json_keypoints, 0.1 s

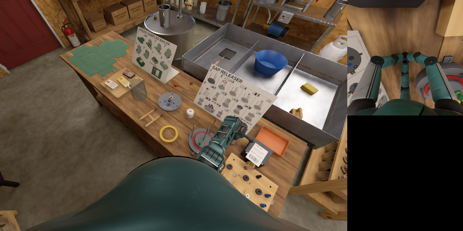R 467 -337 31, -1 -1 -100, -29 96 0, 13, tips 0 -14 152, 11 7 152, -15 9 152. Base. Head 1 57. Camera 100 2 862, 54 1 -84, 3 -100 0
{"arm": {"points": [467.9, -336.7, 151.3, 472.1, -353.2, 31.4, 462.3, -321.5, 31.3], "thumb": [0.0, -14.0, 151.6], "index": [11.4, 6.6, 151.9], "middle": [-15.1, 8.7, 152.0]}, "base": [0.0, 0.0, 0.000], "head": [0.026, 1.001]}

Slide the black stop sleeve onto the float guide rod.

{"arm": {"points": [468.6, -336.3, 168.0, 470.8, -346.5, 48.1, 464.9, -327.4, 48.0], "thumb": [0.0, -4.6, 146.8], "index": [-1.8, -0.5, 143.9], "middle": [-0.9, 0.6, 144.0]}}
